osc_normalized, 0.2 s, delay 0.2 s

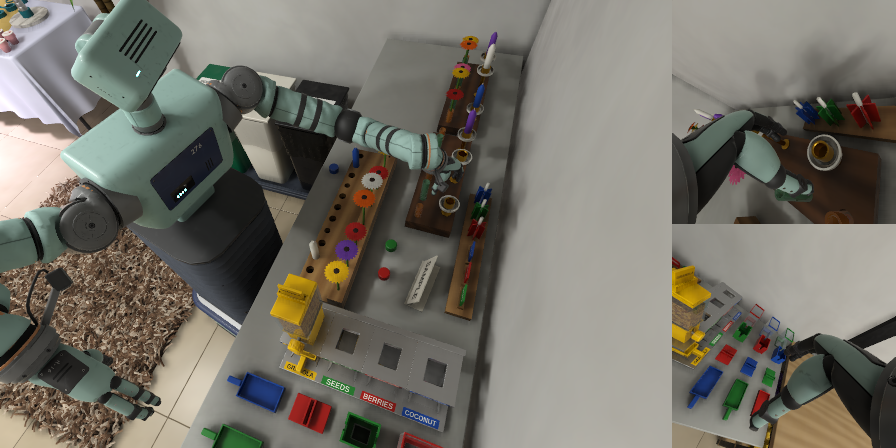R 429 -366 392, -2 5 -100, 100 -2 -2, 81, tips 13 -10 103, 18 89 104, 3 90 105. L 619 380 141, 2 1 -100, -39 -92 -1, 68, tips 13 1 105, 18 -79 106, 3 -80 105. Base. Camera 746 -256 898, -35 42 -84, 84 54 -7

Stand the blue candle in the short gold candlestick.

[0.000, 0.000, 0.000, 0.000, 0.000, 0.000, -1.00, 0.000, 0.000, 0.000, 0.000, 0.000, 0.000, 0.000, 0.000, 0.000, -0.145, 0.013, 0.111, 0.002, -0.001, -0.168, -0.12, 0.000, -0.049, 0.000, 0.000, 0.049, 0.000, 0.000, 0.050, 0.000, 0.000, 0.000, 0.000]
